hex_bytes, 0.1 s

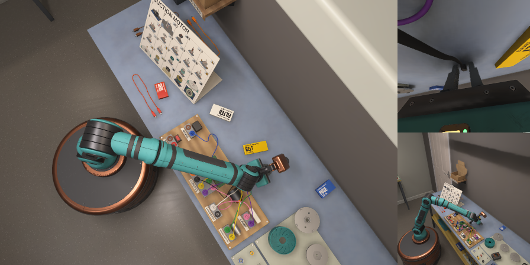R 299 1252 123, 57 79 22, -36 0 93, 24. Base. Camera 1268, -1 97 23, 100 1 0

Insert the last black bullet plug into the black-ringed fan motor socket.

808800801800800800FFF800800800
